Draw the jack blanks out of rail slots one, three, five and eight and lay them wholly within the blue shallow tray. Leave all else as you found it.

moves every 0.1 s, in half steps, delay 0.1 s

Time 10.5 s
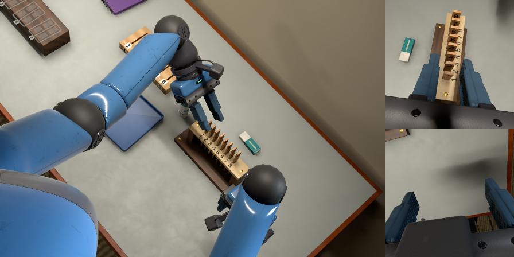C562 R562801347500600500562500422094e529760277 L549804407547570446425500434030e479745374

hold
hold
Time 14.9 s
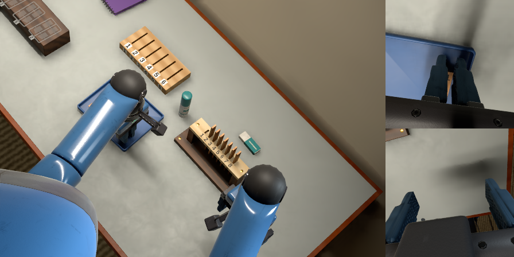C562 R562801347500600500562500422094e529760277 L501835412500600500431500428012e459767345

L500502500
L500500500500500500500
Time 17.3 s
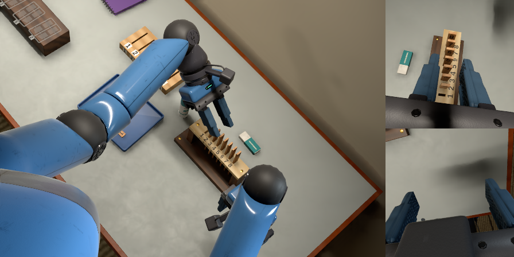C562 R562801347500600500562500422094e529760277 L554801402546570446425500434030e480748370

L500516500
L500504500
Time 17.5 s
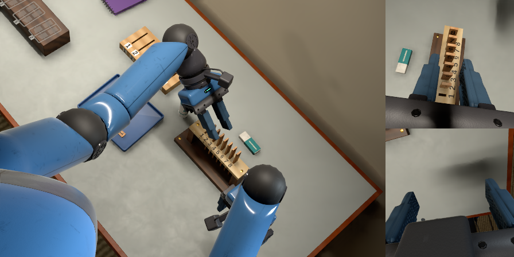C562 R562801347500600500562500422094e529760277 L554803402547570446425500434030e480747370

hold
L500500500500500500470
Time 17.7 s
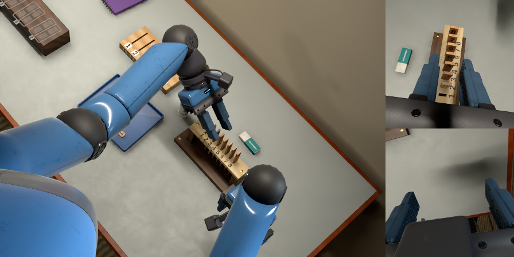C562 R562801347500600500562500422094e529760277 L554803402547571447425500434030e480747370

hold
hold
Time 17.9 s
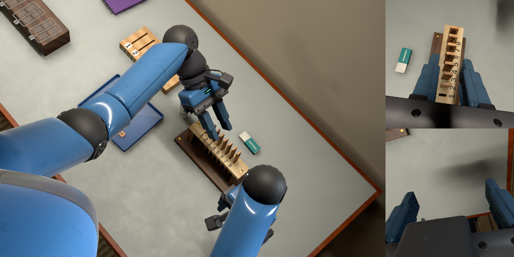C562 R562801347500600500562500422094e529760277 L554804402547571447425500434030e480747370

hold
hold
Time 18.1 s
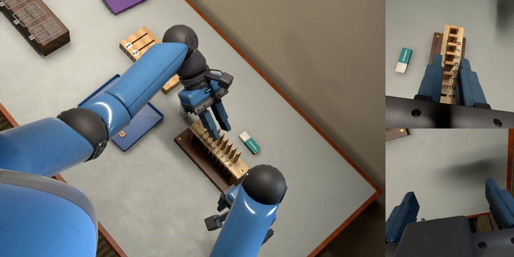C562 R562801347500600500562500422094e529760277 L554804402547571447425500434015e480747370

hold
hold
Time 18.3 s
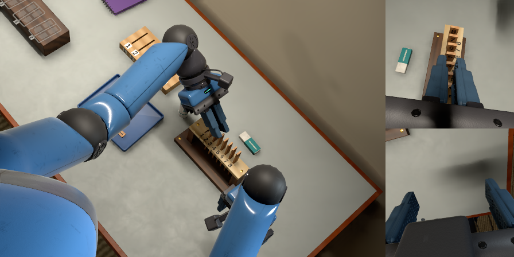C562 R562801347500600500562500422094e529760277 L554804402547571447425500434012e480747370

hold
L500482500
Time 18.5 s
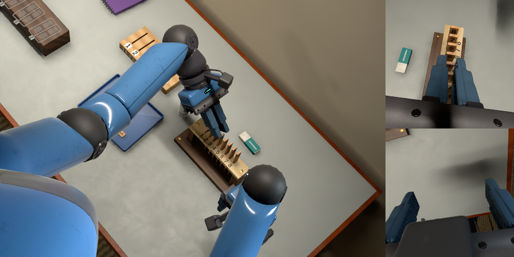C562 R562801347500600500562500422094e529760277 L554804402547571447425500434012e480747370

L500460500
L500438500
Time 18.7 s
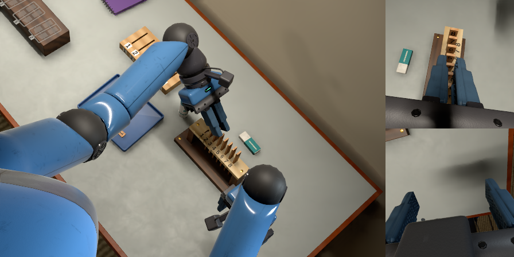C562 R562801347500600500562500422094e529760277 L554801402547571447425500434012e480747370

L500422498
L500414498
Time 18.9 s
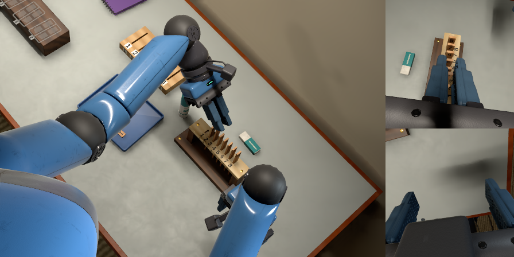C562 R562801347500600500562500422094e529760277 L554793402547571447425500434012e479748369

L497412496
L483410487502498498500
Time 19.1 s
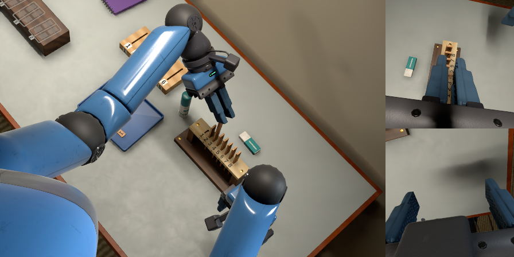C562 R562801347500600500562500422094e529760277 L554784402547571447425500434012e479748369

L468414482507492495500
L440440498517482493500
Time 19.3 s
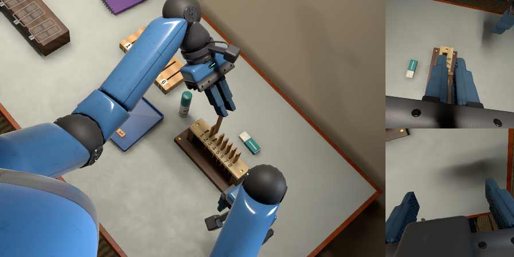C562 R562801348500600500562500422094e529760277 L551771400550572451427504432012e476751366

L414474521529476494500
L403506537537478503500
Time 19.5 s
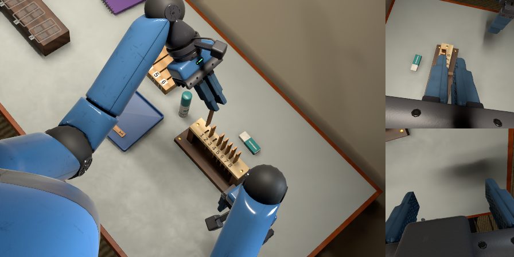C562 R562801347500600500562500422094e529760277 L544768401554574460432510427012e473754364

L401530546539484513500
L407554547535490524500
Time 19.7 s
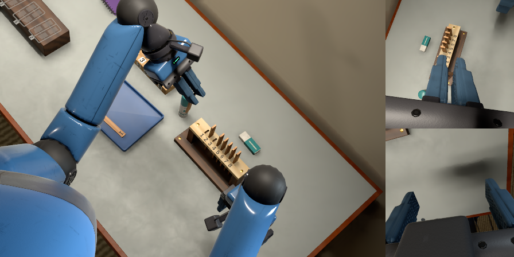C562 R562801347500600500562500422094e529760277 L533770406555580476438520425012e467759360

L413574546529496533500
L421586542520500541500
